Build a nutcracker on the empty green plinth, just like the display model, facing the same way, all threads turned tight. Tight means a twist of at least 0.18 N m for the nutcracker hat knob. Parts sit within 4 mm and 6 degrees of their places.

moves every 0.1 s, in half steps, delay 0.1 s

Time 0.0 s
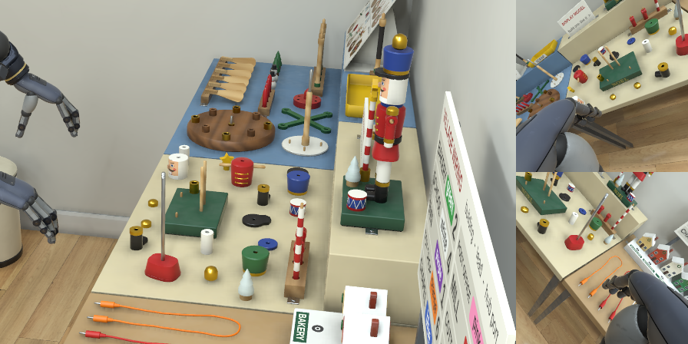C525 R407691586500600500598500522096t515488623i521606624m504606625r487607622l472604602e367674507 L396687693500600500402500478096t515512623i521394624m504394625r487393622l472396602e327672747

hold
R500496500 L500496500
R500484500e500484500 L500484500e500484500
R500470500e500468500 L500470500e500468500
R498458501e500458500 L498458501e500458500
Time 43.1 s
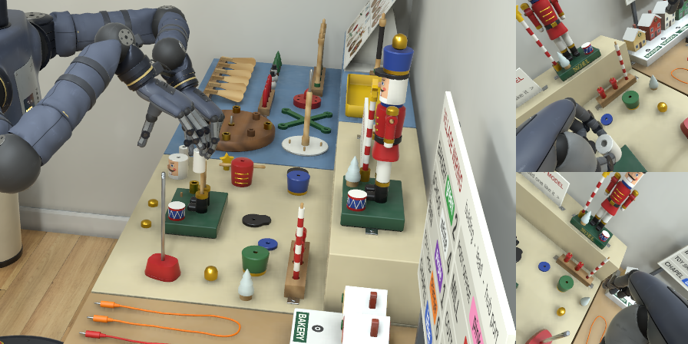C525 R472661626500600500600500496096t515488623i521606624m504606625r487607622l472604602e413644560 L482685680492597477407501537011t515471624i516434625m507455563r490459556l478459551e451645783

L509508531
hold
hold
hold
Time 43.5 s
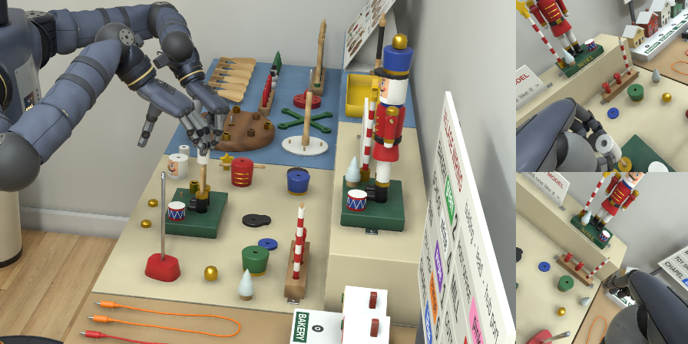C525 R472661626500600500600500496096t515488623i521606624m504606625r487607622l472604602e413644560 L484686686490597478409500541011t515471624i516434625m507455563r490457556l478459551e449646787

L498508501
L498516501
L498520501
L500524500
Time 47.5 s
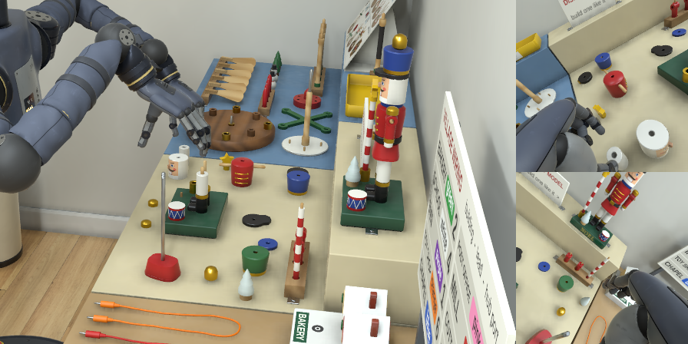C525 R472661626500600500600500496096t515488623i521606624m504606625r487607622l472604602e413644560 L468714764496597477401500516024t515480624i515426626m506457574r490460566l479461560e384649827

L500550500t500495500i500506500
L500542500i500506500
L500524500t500496500i500506500
Lt500496500i500506500
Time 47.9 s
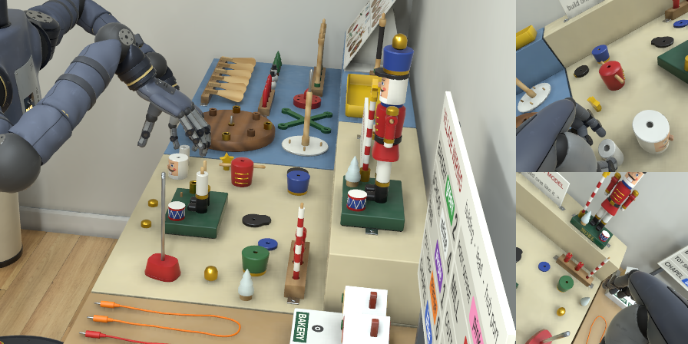C525 R472661626500600500600500496096t515488623i521606624m504606625r487607622l472604602e413644560 L468724764497597476401500515017t515476624i515431626m506457574r490460566l479461560e386650827

Lt500496500i500506500
Lt500496500i500507500
Lt500497499i500505498
Lt501492498i502509497m500500498r500500498l500500498
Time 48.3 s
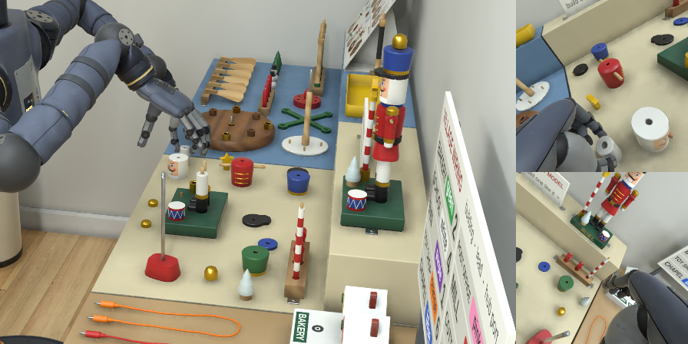C525 R472661626500600500600500496096t515488623i521606624m504606625r487607622l472604602e413644560 L468724764497597476401501515013t515474625i515436626m506457574r490460566l479461560e386650827

Lt501488497i502511496m500500497r500500497l501500497
hold
Lt501487497i501511497m500500497r500500497l501499497
Lm500500497r500500497
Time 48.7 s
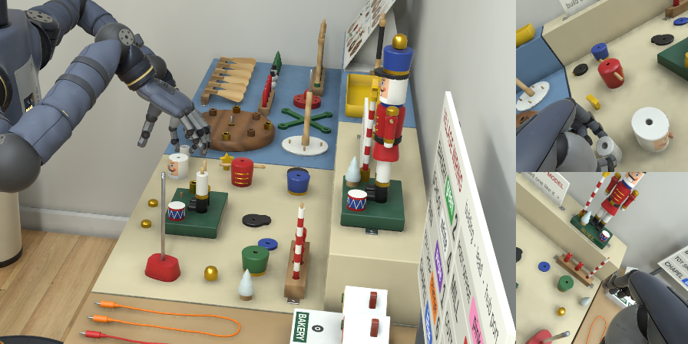C525 R472661626500600500600500496096t515488623i521606624m504606625r487607622l472604602e413644560 L468724764497597476401501515012t515473624i516437625m506457571r490460563l479461557e386650827

L499496498m500500497l500500498
L499478498m500500497r500500497l500500498
L500456496
L507438482m500500497r500499497l500499498
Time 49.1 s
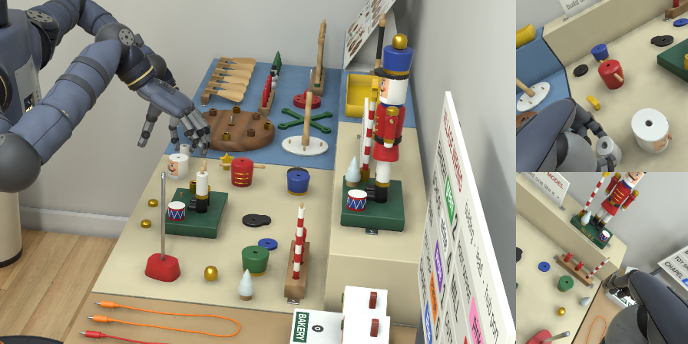C525 R472661626500600500600500496096t515488623i521606624m504606625r487607622l472604602e413644560 L468720764497597476401501515011t515473624i515437626m506456567r490460559l479460554e385649827

L515428463
L521428441m500500497l500499498
L526436428
L531444420m500499498r500499499e588500482
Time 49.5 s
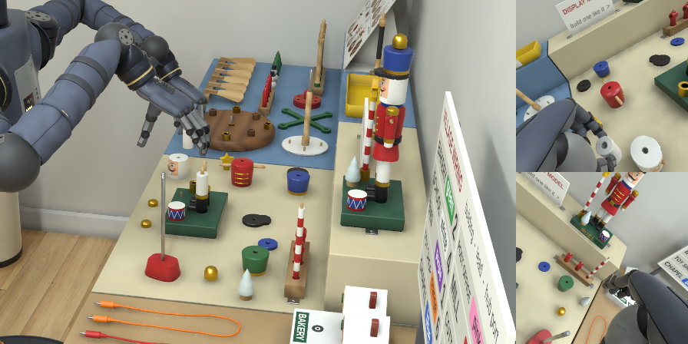C525 R472661626500600500600500496096t515488623i521606624m504606625r487607622l472604602e413644560 L471705754497597476401501515011t515473624i515437626m506456564r490459557l478459552e394650826

L533450414e598494474
L533454413e601490466
L530458411r499499499l500499499
L529458410
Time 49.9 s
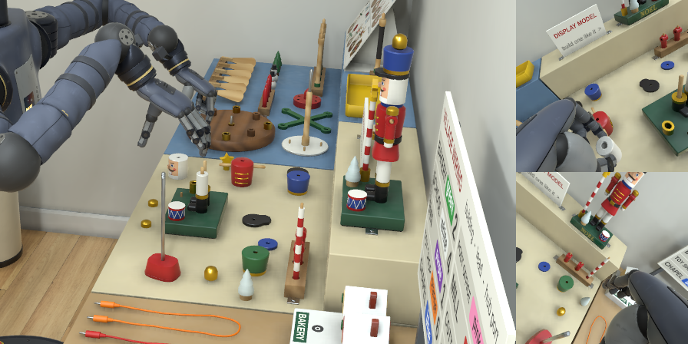C525 R472661626500600500600500496096t515488623i521606624m504606625r487607622l472604602e413644560 L479694735497597476401500515012t515473624i515437626m506455563r490458556l478459551e416649818

L528462408
L525466405
L521472405
L512480404e574484428
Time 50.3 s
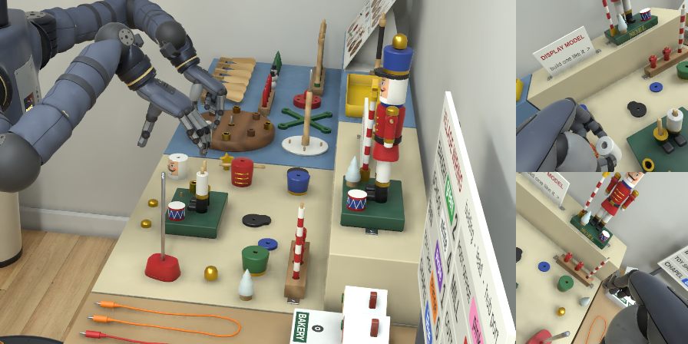C525 R472661626500600500600500496096t515488623i521606624m504606625r487607622l472604602e413644560 L485687715497597476401500515012t515473624i515437626m506455563r490458556l478458551e436646804

L502490408e564482425
L497500425
L495506448
L497506473
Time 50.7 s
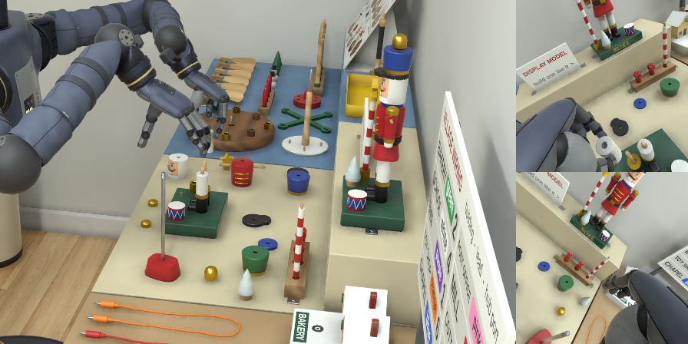C525 R472661625500600500600500496096t515488623i521606624m504606625r487607622l472604602e414645560 L485685696497597477401500515012t515473624i515437626m506455563r490458556l478458551e447644790

hold
hold
hold
L496506502
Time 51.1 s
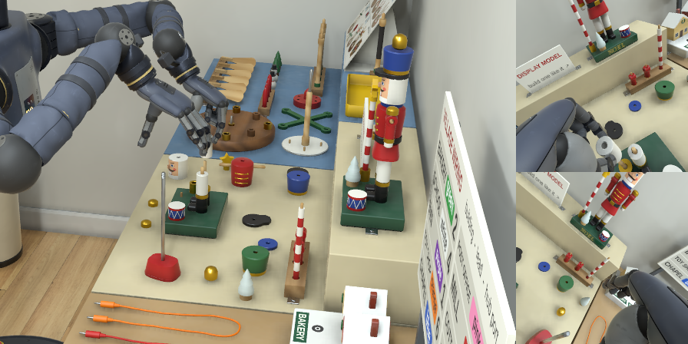C525 R472661626500600500600500496096t515488623i521606624m504606625r487607622l472604602e414645560 L485686694497597476401500515012t515473624i515437626m506455563r490458556l478458551e447645790

L494514502
L496518502
L500518500
L500520500
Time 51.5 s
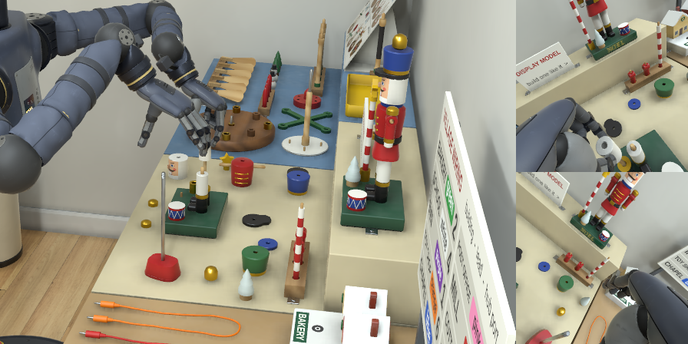C525 R472661626500600500600500496096t515488623i521606624m504606625r487607622l472604602e414645560 L484689695497597476401500515012t515473624i515437626m506455563r490458556l478458551e447647790

L500526500
L500540500
L500552500
L500550500
